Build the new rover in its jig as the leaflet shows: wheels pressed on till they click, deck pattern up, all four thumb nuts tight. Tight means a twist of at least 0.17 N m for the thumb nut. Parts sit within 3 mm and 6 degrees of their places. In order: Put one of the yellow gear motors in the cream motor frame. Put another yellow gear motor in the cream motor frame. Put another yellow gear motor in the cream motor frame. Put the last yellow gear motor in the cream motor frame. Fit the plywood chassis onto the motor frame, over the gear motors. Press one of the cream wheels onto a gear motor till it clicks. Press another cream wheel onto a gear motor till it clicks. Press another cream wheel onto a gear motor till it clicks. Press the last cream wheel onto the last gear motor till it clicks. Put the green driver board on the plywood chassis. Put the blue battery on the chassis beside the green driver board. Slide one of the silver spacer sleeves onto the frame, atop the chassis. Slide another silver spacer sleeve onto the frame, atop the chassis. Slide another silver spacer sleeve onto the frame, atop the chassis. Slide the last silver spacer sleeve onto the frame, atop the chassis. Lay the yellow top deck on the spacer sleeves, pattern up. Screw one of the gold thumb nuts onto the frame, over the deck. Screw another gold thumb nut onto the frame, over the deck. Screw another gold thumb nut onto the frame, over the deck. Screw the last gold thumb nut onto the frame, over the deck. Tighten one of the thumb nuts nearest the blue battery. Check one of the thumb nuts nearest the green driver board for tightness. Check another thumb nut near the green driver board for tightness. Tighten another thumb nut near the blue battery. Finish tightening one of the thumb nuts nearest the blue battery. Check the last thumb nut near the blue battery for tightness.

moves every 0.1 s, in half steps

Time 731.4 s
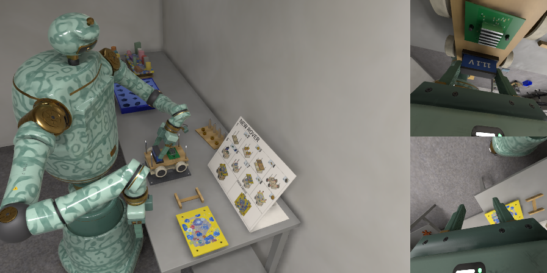C536 R461699396500600500485500599062e399653361 L459722513454587480541501409074e447691584

L499500502500500500512
hold
hold
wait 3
L498486499
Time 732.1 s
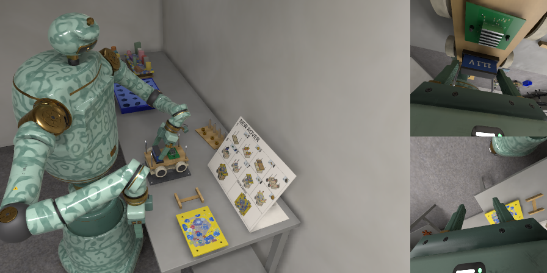C536 R461699396500600500485500599062e399653361 L459722513454587480541501409086e447691584

L502470501500498500500
L513454510503492499500
L527444523508482497500
L552448541515466496500
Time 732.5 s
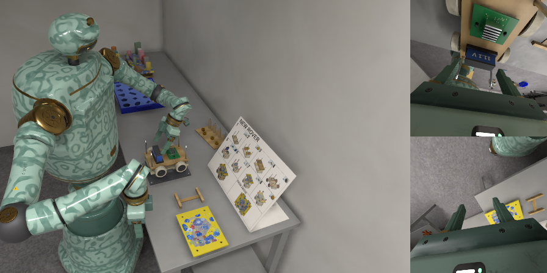C536 R461699396500600500485500599062e399653361 L462713516457588480547503412086e452684588

L575460558520450494500e518448543
L592472573523438493500e506454545
L599482578524434491460
L604488580522430490460
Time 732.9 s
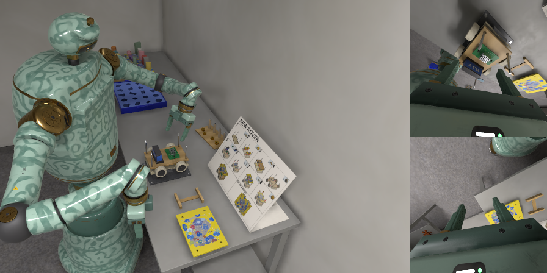C536 R461699396500600500485500599062e399653361 L480707530470593479579512440077e454674597

L604492580519428491460
L604500580516428490487
L603514582513428491500e492498512
L599532578509430489500
